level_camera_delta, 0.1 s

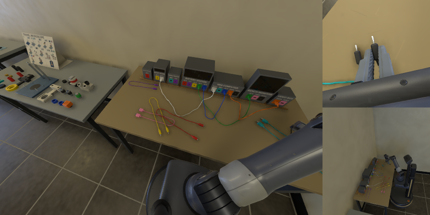R 636 540 174, -39 86 -32, -63 0 78, 11. Base. Camera 593, 0 79 61, 100 0 0

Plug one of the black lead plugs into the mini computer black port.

R503494502500496500489 B500500500
